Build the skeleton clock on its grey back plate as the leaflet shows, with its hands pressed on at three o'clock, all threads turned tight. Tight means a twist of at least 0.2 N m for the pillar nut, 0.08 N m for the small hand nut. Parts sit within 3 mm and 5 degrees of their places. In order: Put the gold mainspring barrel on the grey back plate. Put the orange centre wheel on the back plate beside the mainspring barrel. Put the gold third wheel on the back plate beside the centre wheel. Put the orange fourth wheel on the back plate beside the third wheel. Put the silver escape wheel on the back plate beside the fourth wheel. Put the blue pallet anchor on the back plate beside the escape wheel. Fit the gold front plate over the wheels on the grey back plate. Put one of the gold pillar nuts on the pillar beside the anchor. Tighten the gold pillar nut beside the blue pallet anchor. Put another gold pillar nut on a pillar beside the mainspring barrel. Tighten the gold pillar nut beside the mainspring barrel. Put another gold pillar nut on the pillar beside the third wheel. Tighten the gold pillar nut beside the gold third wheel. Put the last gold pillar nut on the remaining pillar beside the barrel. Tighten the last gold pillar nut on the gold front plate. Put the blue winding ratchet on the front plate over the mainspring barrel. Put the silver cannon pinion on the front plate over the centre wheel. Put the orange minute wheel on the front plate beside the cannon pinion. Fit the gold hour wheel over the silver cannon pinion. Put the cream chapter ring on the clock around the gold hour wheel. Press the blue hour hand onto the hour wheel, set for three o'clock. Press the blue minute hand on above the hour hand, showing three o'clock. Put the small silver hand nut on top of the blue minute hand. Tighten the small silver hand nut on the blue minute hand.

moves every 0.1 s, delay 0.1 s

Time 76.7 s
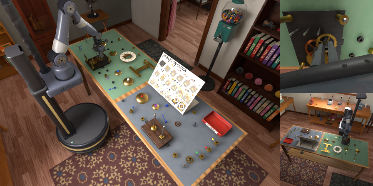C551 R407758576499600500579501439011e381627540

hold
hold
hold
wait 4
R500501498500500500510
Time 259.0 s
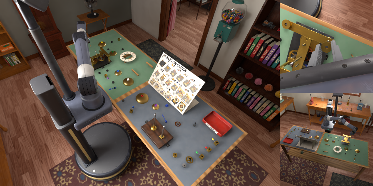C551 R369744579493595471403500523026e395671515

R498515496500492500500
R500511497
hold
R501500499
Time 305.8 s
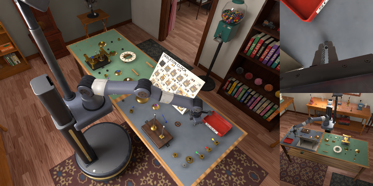C551 R597768401522598502510500401011e504691415

R491456508
R480466517
R469482526
R461490532
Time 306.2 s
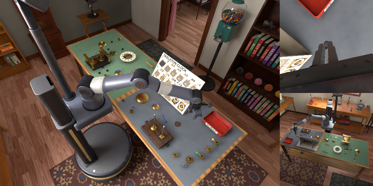C551 R591752406522598502510500401011e500673417

R458493535
R456495537
R457497536
R457497536
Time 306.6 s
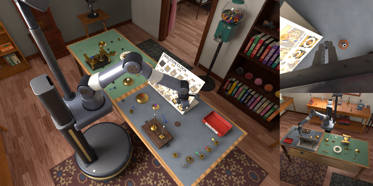C551 R574749421522598502510500400011e490651425

R457496536
R457496536
R457496536
R458496536
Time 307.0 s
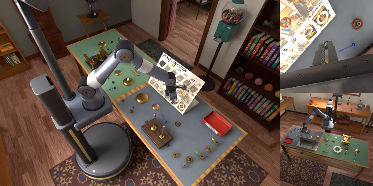C551 R556747437522598502510500400011e479638433

R457495536
R458496536
R459496535
R459496536
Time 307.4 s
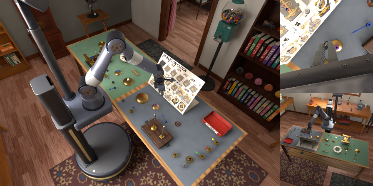C551 R538745453522598502510500400011e468629440

R459496535
R458496536
R458496536
R458496536
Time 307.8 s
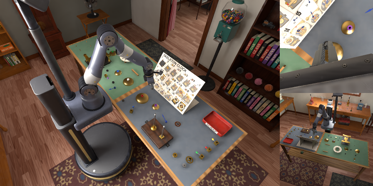C551 R520743468522598502510500400011e457623446

R458496535
R459496535
R458496536
R459496535
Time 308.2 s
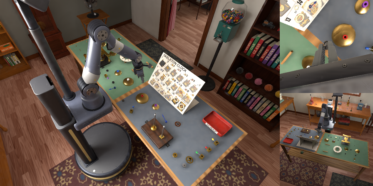C551 R502741484522598502510500400011e446620452

R460496535
R459496536
R460496535
R460496535501500500500
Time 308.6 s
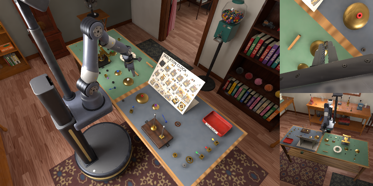C551 R485738500522598502510500400011e437618456

R459495536
R459495536
R460496536
R459496537
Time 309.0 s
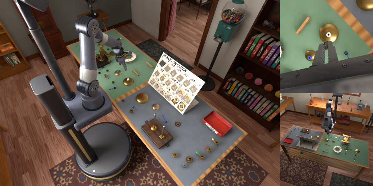C551 R467736515522597502510500400011e430618460

R459496536
R460496535
R459496536
R460496535
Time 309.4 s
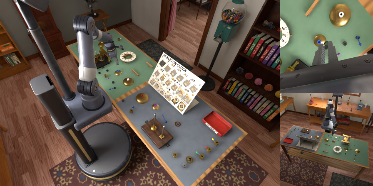C551 R449734531522598502510500400011e424620468

R460496535
R460496535
R460496536500500500500
R459495536
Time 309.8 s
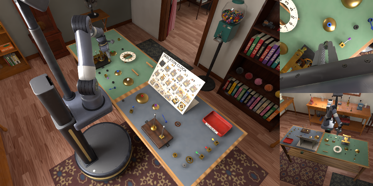C551 R431732547522598502510500400011e418624477

R459495535
R460496534
R460496535
R460498535
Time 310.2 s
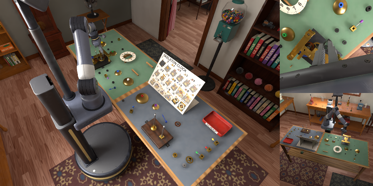C551 R413730563522598502510500400011e410630487

R461500534
R468505528
R477510520
R487509511
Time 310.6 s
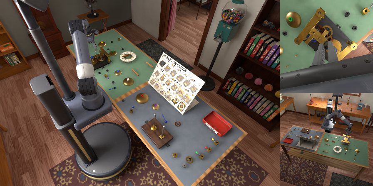C551 R398731576522598502510499400011e402640497

R496504503
hold
hold
hold
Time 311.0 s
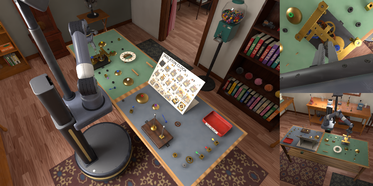C551 R396732578522598502510500400011e401644500

hold
R502501498
hold
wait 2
R501503499
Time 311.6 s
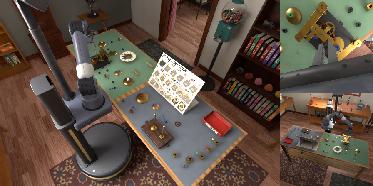C551 R396733578522598502510500400011e401644500

R501506499501500500500
R500507499
R500506499
R500507499
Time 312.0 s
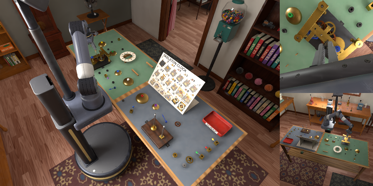C551 R396735578522598503510501400011e401644500

R501507499
R501505499
hold
hold
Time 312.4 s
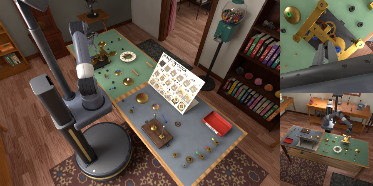C551 R396737578522598503510501400011e401645501

hold
R500510499
R500520499
R500528499
R501528500
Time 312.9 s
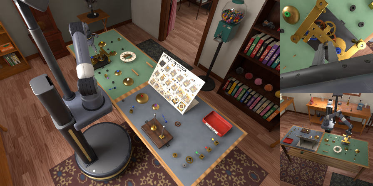C551 R396742578522598503510500400011e400646502

R501517499
R501510499
R501505499
R501503499
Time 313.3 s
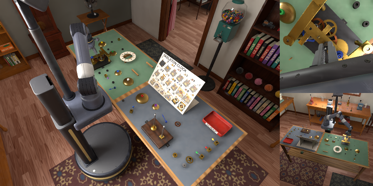C551 R396748578522598503510501400011e400649504

hold
hold
R501500499500500500510
R501500499500500500509
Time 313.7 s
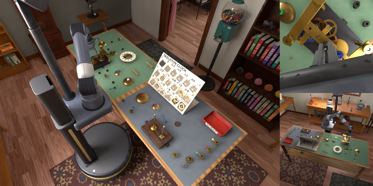C551 R396749578522598503510501400011e400650505

hold
hold
R500499499500500500504
R500489499
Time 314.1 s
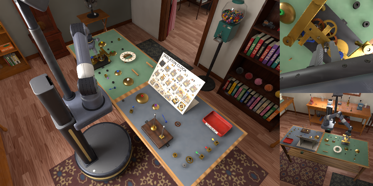C551 R396749578522598503510501400022e400650505

R501478498
R508470490
R517469482
R528480472500500501500
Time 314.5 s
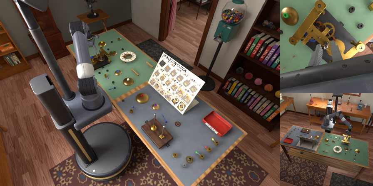C551 R398739576522598503510501401024e401645501

R535494464
R539503460500500501500
R538505461500500502500
R538506461
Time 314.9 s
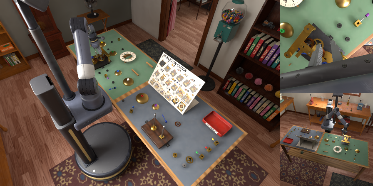C551 R413736561520598503510501401024e408633490

R538506461499500501500
R537507462499500501500
R538507461
R537506461500500501500
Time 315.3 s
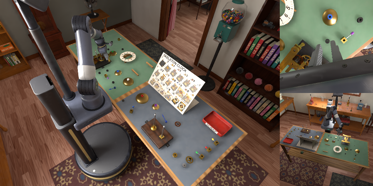C551 R430738545518598503510501401024e416626480

R538506461499500502500
R538506461
R538507461500501501500
R537506462500500501500
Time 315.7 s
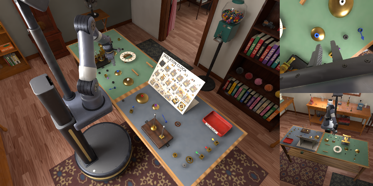C551 R446741528515599502510501400024e423621472

R537506461499500501500
R537506461499500501500
R537507462500500501500
R539507461500500501500
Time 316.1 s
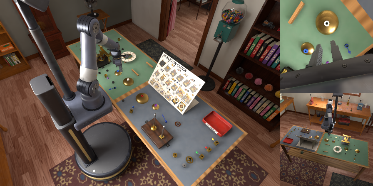C551 R462743512513599502510501400024e430619464

R538506461499500501500
R538506461499500501500
R537506462500500501500
R538506462
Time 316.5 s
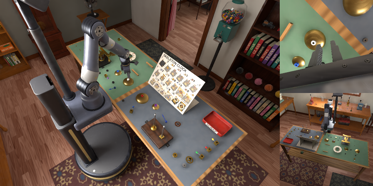C551 R479746495511599502510501401024e438619458

R538506463499500501500
R538506463
R538507461499501501500
R538506461500501501500
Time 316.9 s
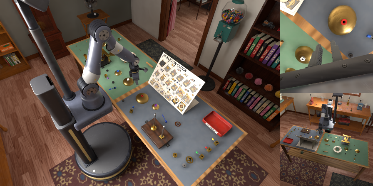C551 R495748479509600501510501400024e447620453

R538506462500500501500
R538506463499500501500
R538507462499500501500
R538507462499500501500
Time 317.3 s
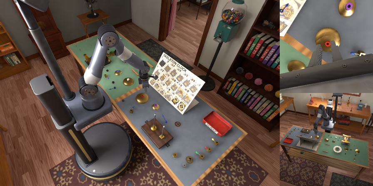C551 R511750462507600501509501400024e458624447

R538506462499500501500
R538506462500500501500
R538506462500500501500
R538506462
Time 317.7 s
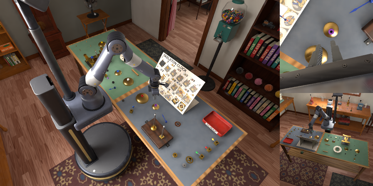C551 R528753445505600501510501400024e468630439

R537506463499500501500
R537506462
R537506462499500501500
R537506462
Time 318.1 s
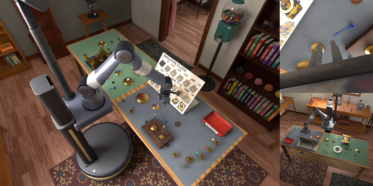C551 R544755429503600501510500400024e479638431

R537506463500500501500
R536506463500500501500
R535506465499500501500
R528505471
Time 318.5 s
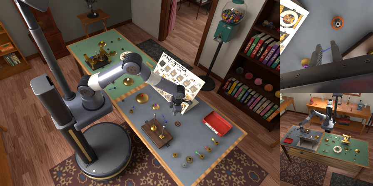C551 R560757413501600501510501400024e489651423

R520503479
R510501489500500500500
hold
hold
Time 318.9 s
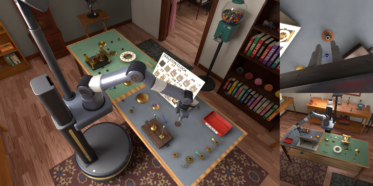C551 R568759405499600500510500400024e494661418

hold
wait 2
R499501501
hold
R499500501
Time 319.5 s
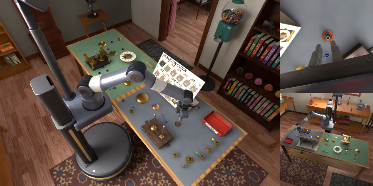C551 R568759405500600500510500400024e494660418

hold
hold
R498515498
R498529497500501500500
R498533497
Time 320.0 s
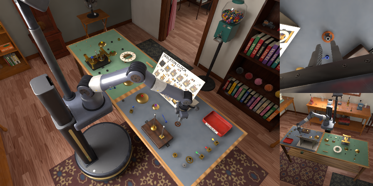C551 R568763405500600500510500400024e495661418

R499527498
R498522498
R499516499
R499509500
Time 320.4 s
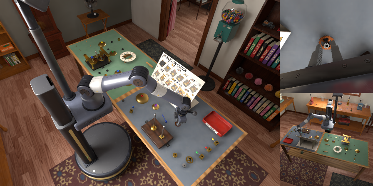C551 R567774404499600500509500400024e498668416

hold
hold
R499501500500500500484
hold
hold
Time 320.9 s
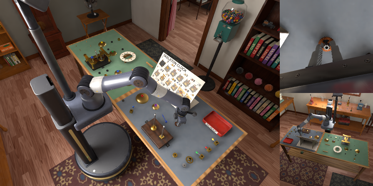C551 R567775404500600500509500400023e498670416

hold
hold
R499500500500500499495
hold
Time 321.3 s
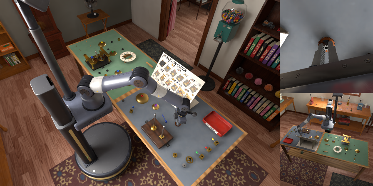C551 R567775404500600500509500400012e498670416

R499500500500500500500
hold
hold
R499488501
R498474501
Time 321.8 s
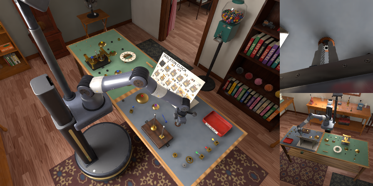C551 R567775404500600500509500400012e498669416

R496460504
R490456509
R479467522
R468481533
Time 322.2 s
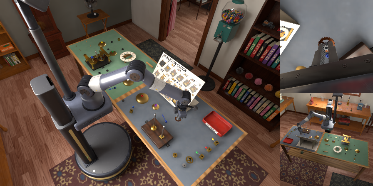C551 R565758407500600500509500400012e493659418

R462491539
R461494540
R462495540
R461495541
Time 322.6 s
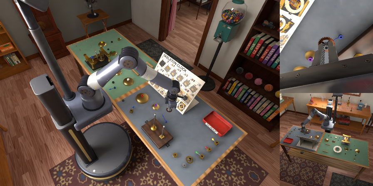C551 R549754424500600500509500400012e484644426

R462495540
R461495540
R462495539
R463495539
